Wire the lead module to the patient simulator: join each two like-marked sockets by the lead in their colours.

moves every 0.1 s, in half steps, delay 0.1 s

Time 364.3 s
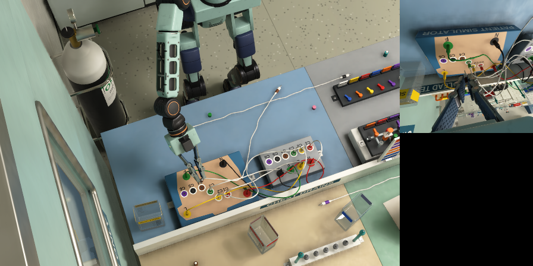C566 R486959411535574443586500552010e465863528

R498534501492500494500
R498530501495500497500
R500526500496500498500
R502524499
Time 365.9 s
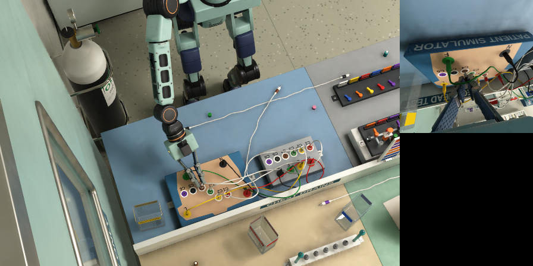C566 R485972412538570440586498552010e457873526

hold
hold
R500512500
R500524500
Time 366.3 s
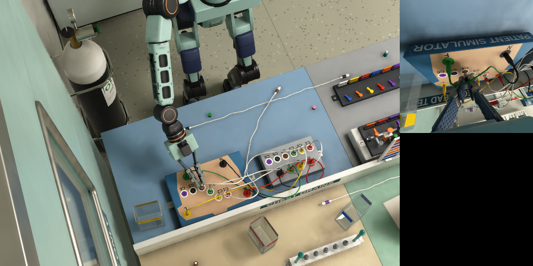C566 R485973412538570440586498552010e457873526

R500536500
R500548500
R502542499
R500538500
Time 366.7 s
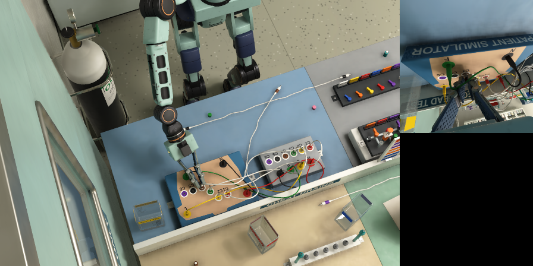C566 R485975412538568437586499552010e454877526

R500526500
R502512499
R502502499507500502500
R502496499
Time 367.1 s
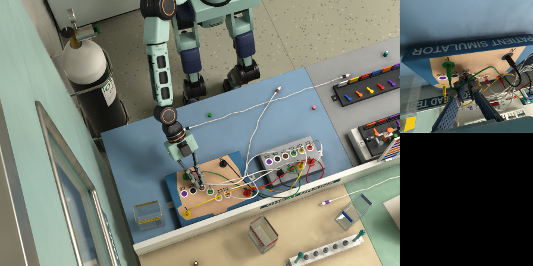C566 R485975412538569439586498552010e455876526

hold
hold
R502496499500500500510
R500496500500500500509
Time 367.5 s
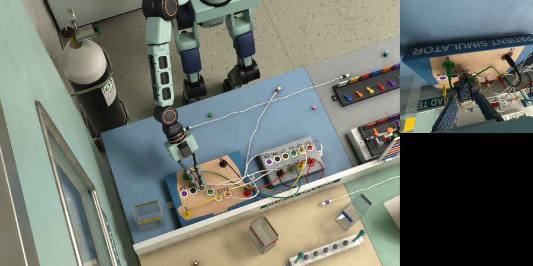C566 R485975412538571440586498552010e457874526

hold
hold
hold
hold
R500496503
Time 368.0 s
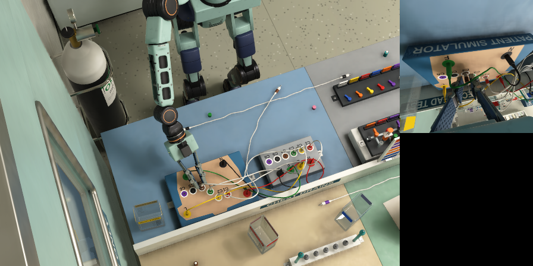C566 R485974412538571440586498552019e457874526

R496488508
R491476515504502499500
R489468525510506500509
R495464535516508500500
